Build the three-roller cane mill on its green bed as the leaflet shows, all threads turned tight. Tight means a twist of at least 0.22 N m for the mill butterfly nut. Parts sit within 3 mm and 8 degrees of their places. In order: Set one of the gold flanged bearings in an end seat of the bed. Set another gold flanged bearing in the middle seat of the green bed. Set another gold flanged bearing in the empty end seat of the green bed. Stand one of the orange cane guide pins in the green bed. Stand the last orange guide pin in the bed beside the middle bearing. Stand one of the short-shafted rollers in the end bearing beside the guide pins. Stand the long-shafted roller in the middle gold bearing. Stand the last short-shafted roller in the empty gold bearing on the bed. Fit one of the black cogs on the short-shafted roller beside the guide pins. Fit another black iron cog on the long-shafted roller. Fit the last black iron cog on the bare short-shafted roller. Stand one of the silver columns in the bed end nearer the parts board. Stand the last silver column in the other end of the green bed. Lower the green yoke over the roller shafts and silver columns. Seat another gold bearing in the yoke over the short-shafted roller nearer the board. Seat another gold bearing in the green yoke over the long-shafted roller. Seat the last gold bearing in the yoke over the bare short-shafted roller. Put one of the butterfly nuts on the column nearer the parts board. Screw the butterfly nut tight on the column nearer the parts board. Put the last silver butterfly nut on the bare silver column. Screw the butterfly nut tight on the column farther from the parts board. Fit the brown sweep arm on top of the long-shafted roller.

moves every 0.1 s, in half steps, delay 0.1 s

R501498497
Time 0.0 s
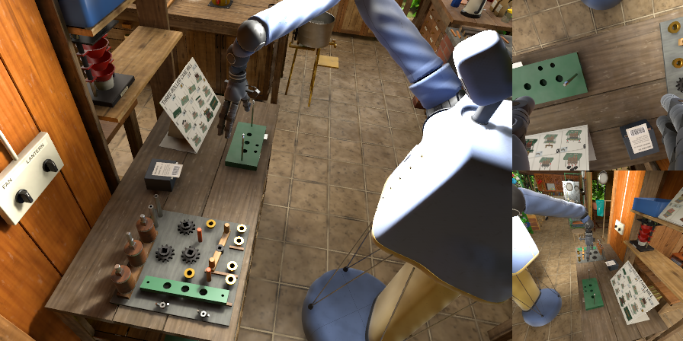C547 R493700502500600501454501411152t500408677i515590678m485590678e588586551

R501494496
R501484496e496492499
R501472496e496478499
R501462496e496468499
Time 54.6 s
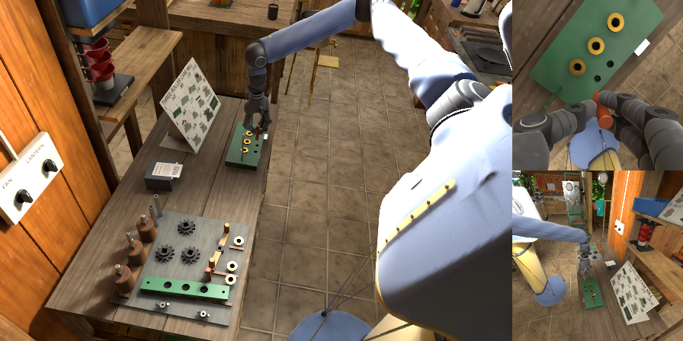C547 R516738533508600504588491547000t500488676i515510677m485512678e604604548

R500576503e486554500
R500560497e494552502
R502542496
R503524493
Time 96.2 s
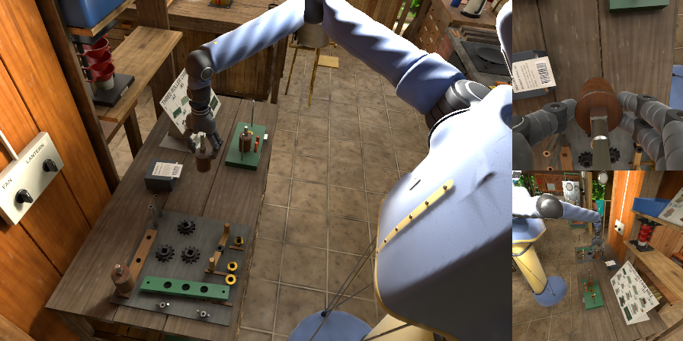C547 R466719481500600498595499470047t500464676i515533678m485535678e558598527

R556470590e573492544
R556468590e572490540
R554468590e573492537
R554468590e570496534
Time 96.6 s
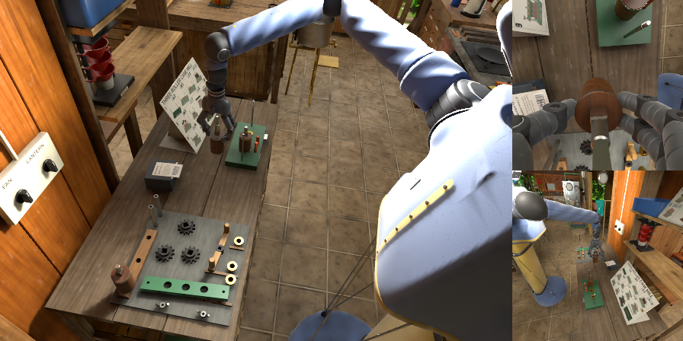C547 R477714499500600498595499470047t500464676i515533678m485535678e572595535

R555470591e571496531
R554470590e568498527
R555470588e566500524
R555470588500500500500e568502523
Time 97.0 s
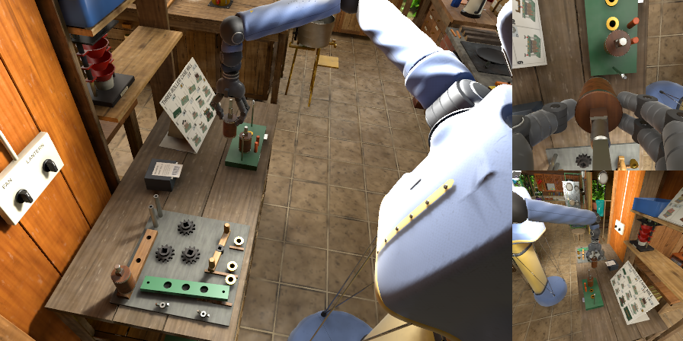C547 R488709520501600498595499470047t500464676i515533678m485535678e589594542

R555476591e563502519
R556486593e559508517
R555504588e552514515
R552522583
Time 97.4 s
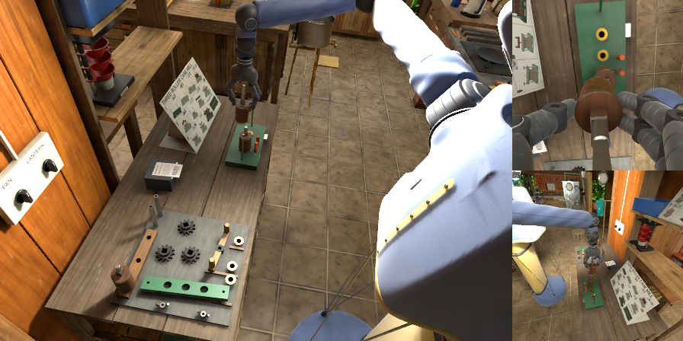C547 R500707540500600497595499470047t500464676i515533678m485535678e604594547

R537554559
R522584531
R507596510e481538501
R503594500e474536498
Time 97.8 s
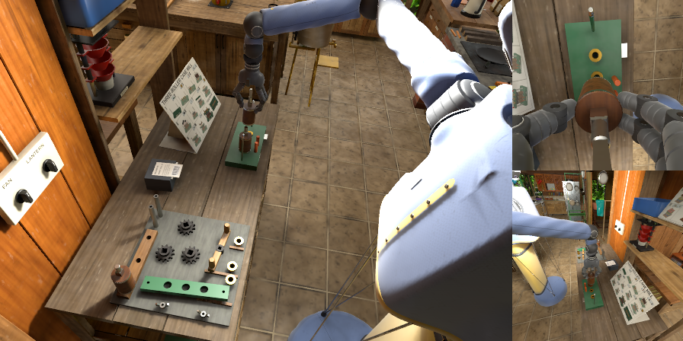C547 R507724552501600497595498470047t500464676i515533678m485535678e609602549

R502580496e480536499
R503562493e482528498
R502538496
R502522496
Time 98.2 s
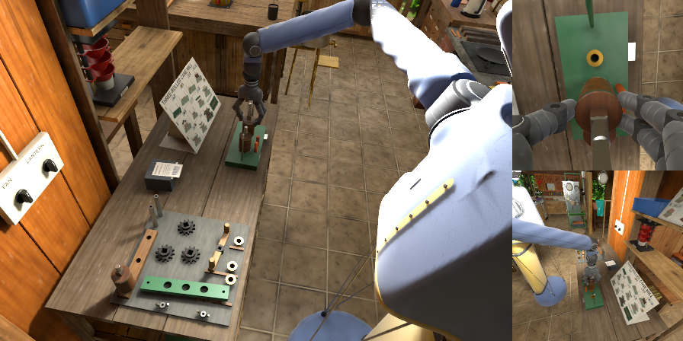C547 R507739552501600498595498470047t500464676i515533678m485535678e606607549

R502508496
hold
hold
hold
hold
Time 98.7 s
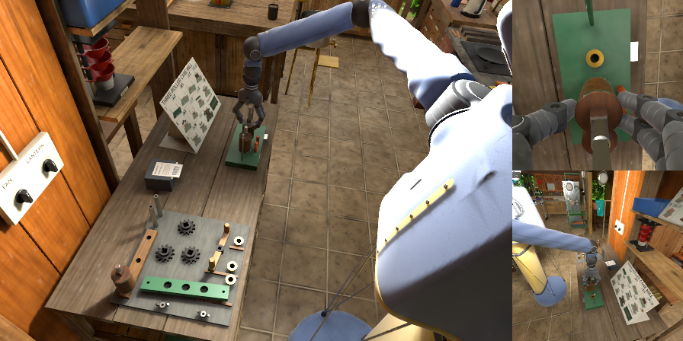C547 R507742552501600498595499470047t500464676i515533678m485535678e606609549

hold
R501496494500502500500
R500502493502502499500
R499504496
R500504497
R502504496
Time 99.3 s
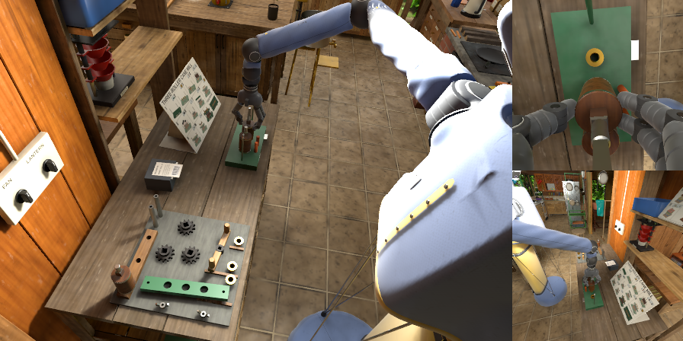C547 R507743551501600498595498469047t500464676i515533678m485535678e604609549

R502502496
R500502497500500500500
R500502497
R500504497
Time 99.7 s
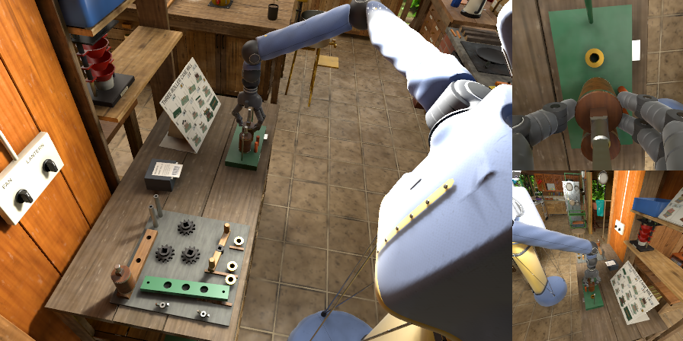C547 R507746551502600498595498469047t500464676i515533678m485535678e604610548

R502504496
R502504496
R502502496
hold
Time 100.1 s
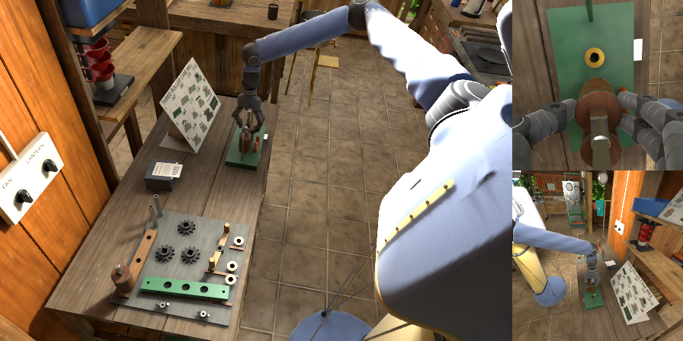C547 R507748551502600498595498469047t500464676i515533678m485535678e603611548

hold
hold
R500496497t500514496i500489497m500488497
Rt500499500i500499500m500499500
Rt500499500i500501500m500501500
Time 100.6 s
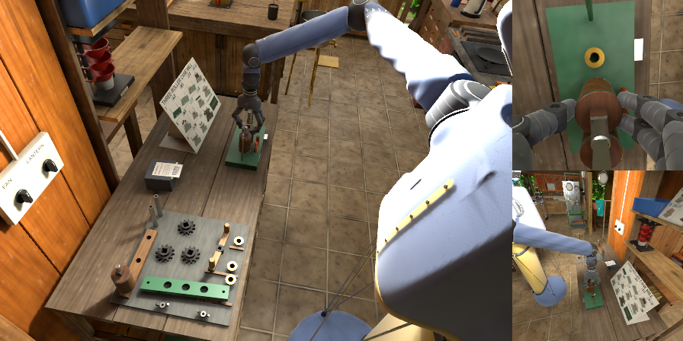C547 R507749551501600498595498469048t500464676i515534678m485535678e603612548

Rt500498500i500503500m500503500
Rt500498500i500504500m500504500
Rt500494500i500508500m500506500
R503498498i500506500
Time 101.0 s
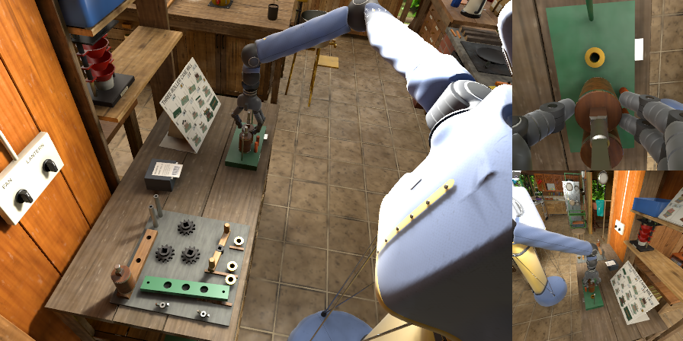C547 R507749551501600498595498469055t500460676i515537678m485539678e603612548

Rt500497500
Rm500501500
hold
R500488497
R500472497
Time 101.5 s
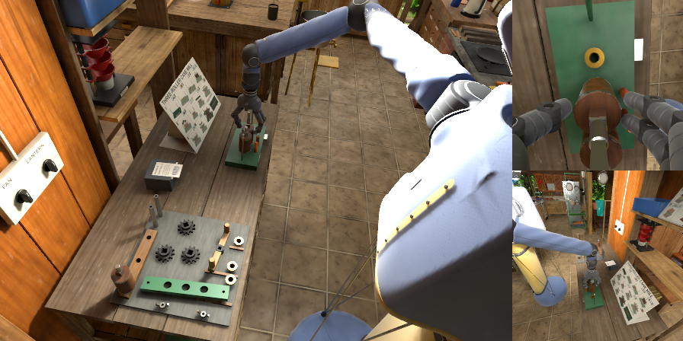C547 R507748551501600498595498469064t500456676i515542678m485542678e603611548

R500456483
R502446457
R497448431e496480498
R494464409e481482494
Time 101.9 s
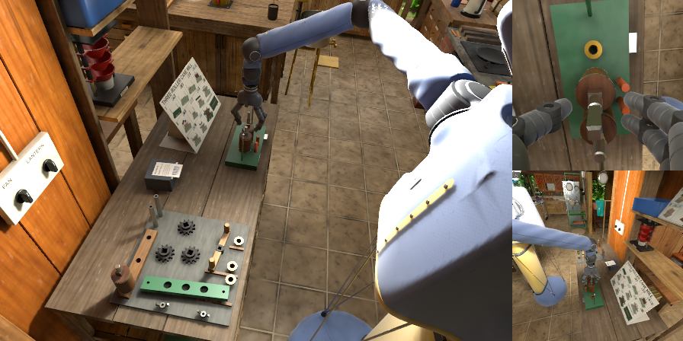C547 R507740546501600499595499469064t500456676i515542678m485542678e605609549

R488478393
R486490390
R483494389t500499500i500501500m500501500
R481496391
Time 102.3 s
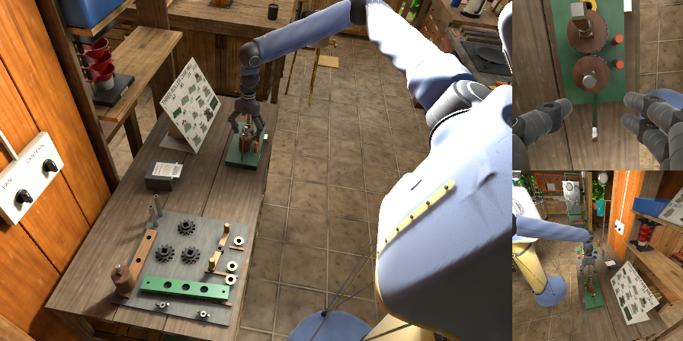C547 R504736523501600499595499469064t500456676i515542678m485542678e601606547

R475494392e440498481
R471496393e431494475
R467496391
R466498394499498498500
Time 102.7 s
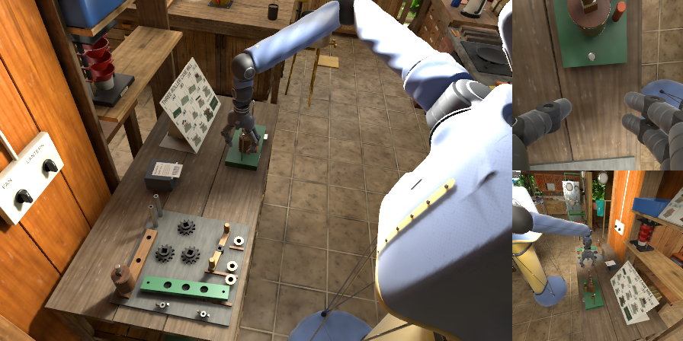C547 R498736500501600499595499469065t500456676i515543678m485543678e588605543

R463496399
R457496398e423504464
R456496399e422502459
R454496400e422504455
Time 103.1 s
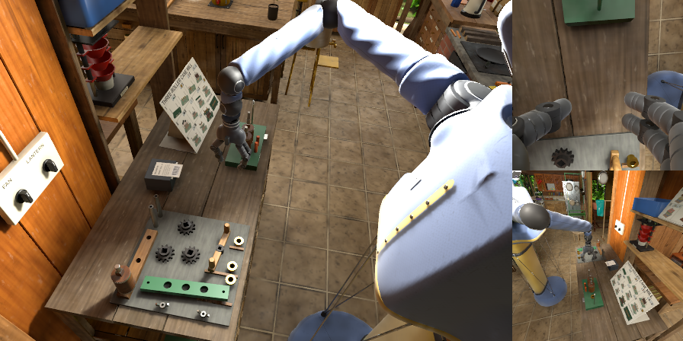C547 R487736476502600499595498470065t500456676i515543678m485543678e566605533

R451496403e420506449
R447494405e423506447
R446496403e422508442
R443496406
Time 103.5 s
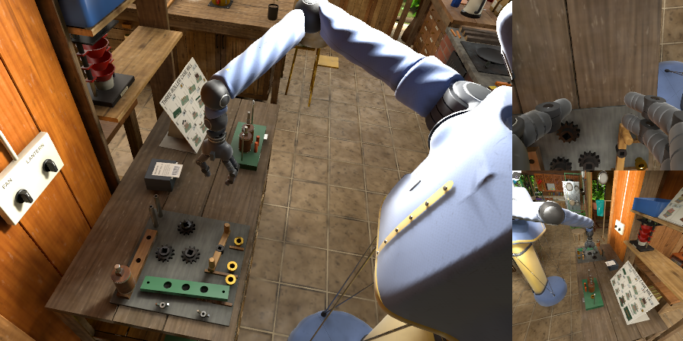C547 R477736458502600499595498470065t500456676i515543678m485543678e553606524

R441494407
R442498408
R440496408e430510429
R438496409e431508424
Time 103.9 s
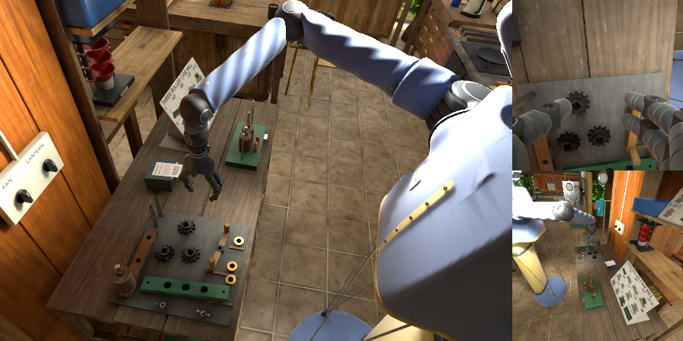C547 R464736438502600499595498470065t500456676i515543678m485543678e536608510

R436496410e435508421
R438498412
R438496412
R436498413501498502500
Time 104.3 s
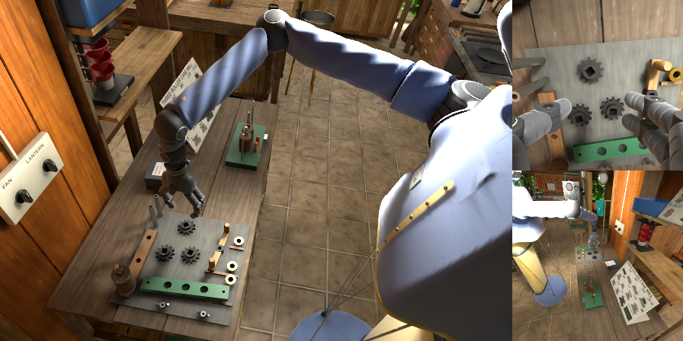C547 R450735419502600499595497470065t500456676i515543678m485543678e521609492

R434496414
R435496411
R436496413e454506400
R433498413
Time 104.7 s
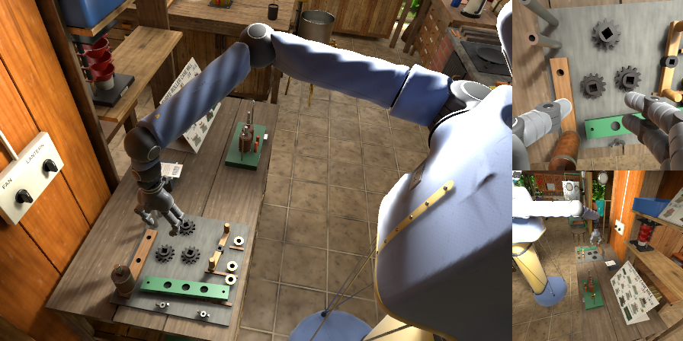C547 R435735400502600499596497471065t500456676i515543678m485543678e510611472

R433496413
R433494413
R437498415
R441502417
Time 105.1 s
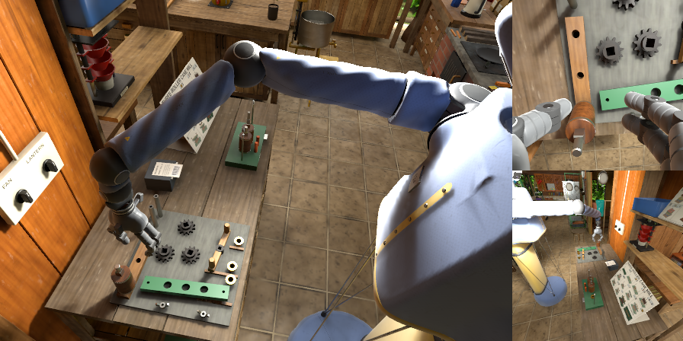C547 R420735381503600499596497471065t500456676i515543678m485543678e501613448

R449508428
R462516446
R477522467
R494524487
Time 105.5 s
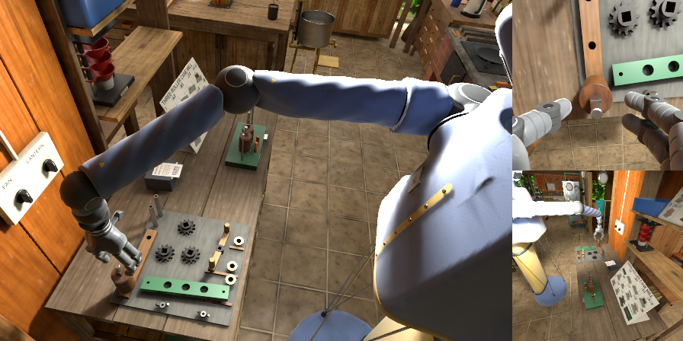C547 R410738367503600499596497471065t500456676i515543678m485543678e497618426

R500518500
R502506503
hold
hold
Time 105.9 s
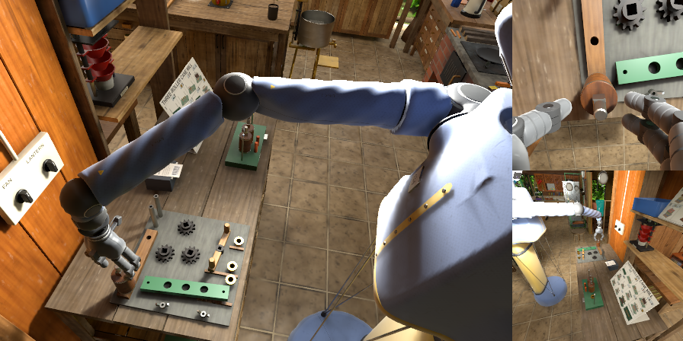C547 R409741367502600499596498471065t500456676i515543678m485543678e496621423

hold
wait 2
R503500500
hold
hold
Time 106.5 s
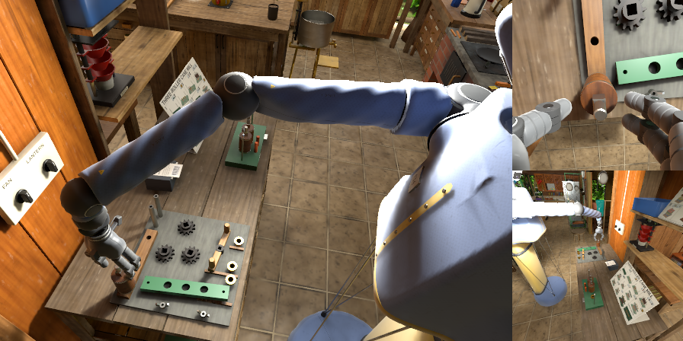C547 R409741367502600499596498471065t500456676i515543678m485543678e496621423

hold
R506514498
R508530497
R506540498
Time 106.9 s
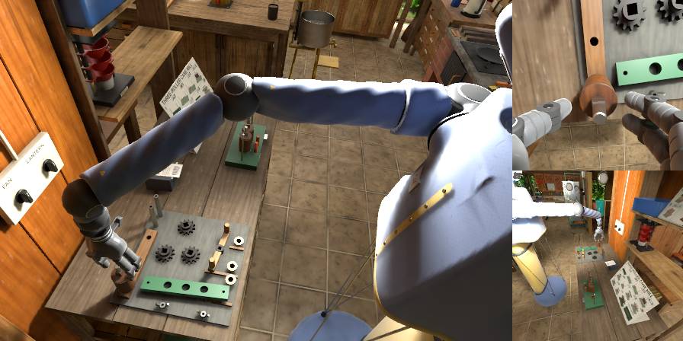C547 R410745367502600499596498471065t500456676i515543678m485543678e496623423

R502538499
R502530499501500502500
R505520497
R503508498
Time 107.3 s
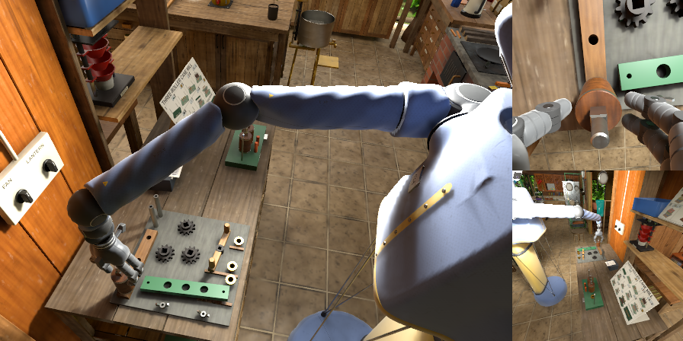C547 R409752367502600500596498471065t500456676i515543678m485543678e496627421

hold
hold
Rt500504500i500496500m500496500
Rt500505500i500495500m500495500
Ri500495500m500495500
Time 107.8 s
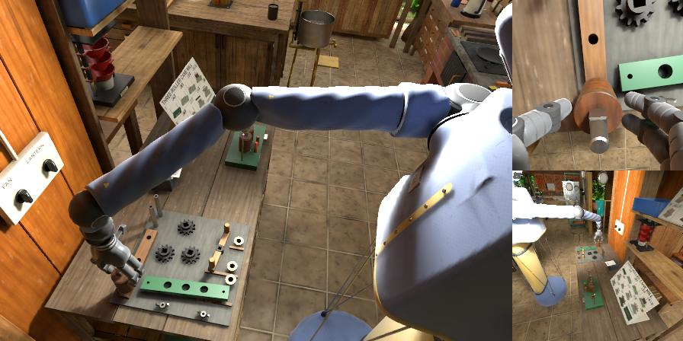C547 R410753367501600500596499471064t500456676i515542678m485542678e496628421

Rt500505500i500495500m500495500
Rt500504500i500495500m500495500
Rt500504500i500495500m500495500
Rt500499500i500495500m500499500
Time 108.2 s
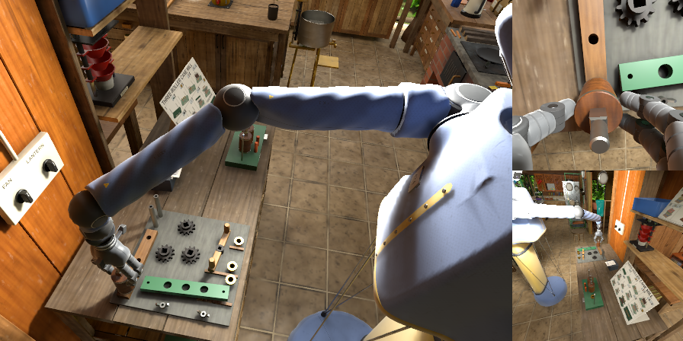C547 R409753367501600500596499471052t500462676i515536678m485537678e496628421

Rt500505499i500497499m500496499
Rt500516496i500489497m500487497
Rt500527492i500482495m500480494
Rt500529491i500479494m500478494
Ri500478494m500477494
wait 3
R503480498
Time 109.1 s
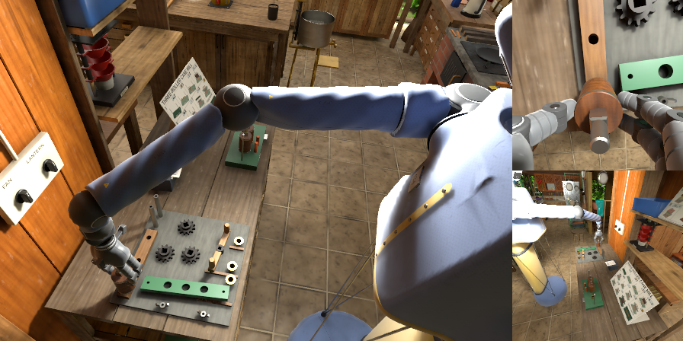C547 R409753367501600500596499471047t500464676i515533678m485535678e496628421

R504462499
R507434507500498500500
R513414518
R524410544500498500500
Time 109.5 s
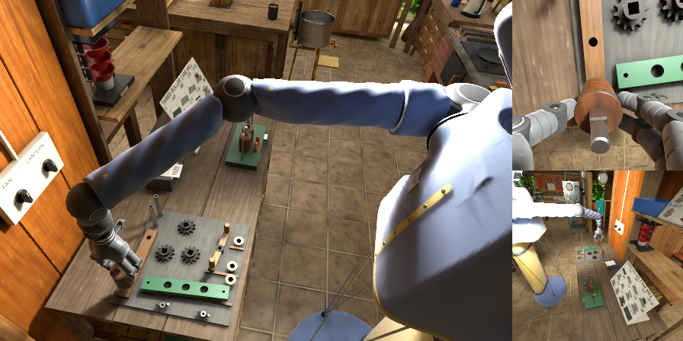C547 R410741369501600500596499472047t500464676i515533678m485535678e497620427

R537422567499498498500
R544438586499496498500
R546454592e525462598
R550466595499496498500
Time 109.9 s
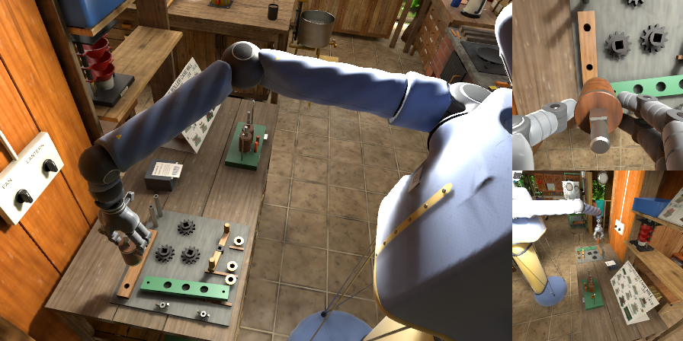C547 R418729383500600500596500474047t500464676i515533678m485535678e500612444

R550470595
R551474596500498497500
R551476596500496497500
R551478596e543480585
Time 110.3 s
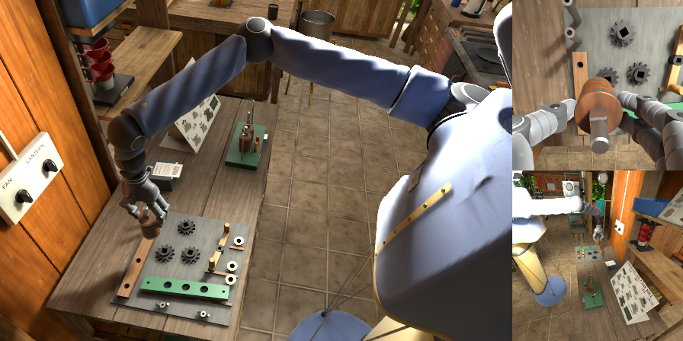C547 R428724404501600499597499476047t500464676i515533678m485535678e508605467

R551478596499498498500
R550476595500496500500
R551476596
R550476595500496497500
